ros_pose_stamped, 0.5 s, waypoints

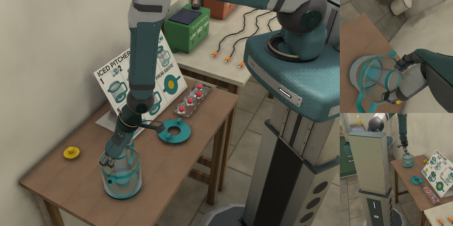R 505 -160 161, -11 -46 -88, 88 37 -31, 66, tips 15 6 125, 22 87 125, 4 87 125. Base. Camera 679 581 974, -32 -68 -65, -90 43 0
pose: {position: {x: 0.5054, y: -0.1598, z: 0.1606}, orientation: {x: 0.509, y: 0.826, z: -0.231, w: 0.074}}
gripper: {position: 0.0657}
thumb: {thumb_x: 0.0150, thumb_y: 0.0065, thumb_z: 0.1245}
index: {index_x: 0.0215, index_y: 0.0870, index_z: 0.1254}
middle: {middle_x: 0.0042, middle_y: 0.0873, middle_z: 0.1252}
base: {forward: 0.0000, left: 0.0000, turn_left: 0.000}

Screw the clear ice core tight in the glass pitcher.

pose: {position: {x: 0.5034, y: -0.1591, z: 0.1598}, orientation: {x: 0.382, y: 0.855, z: -0.278, w: 0.214}}
gripper: {position: 0.0480}
thumb: {thumb_x: 0.0150, thumb_y: 0.0141, thumb_z: 0.1245}
index: {index_x: 0.0215, index_y: 0.0780, index_z: 0.1254}
middle: {middle_x: 0.0042, middle_y: 0.0783, middle_z: 0.1252}
base: {forward: 0.0001, left: 0.0000, turn_left: 0.000}
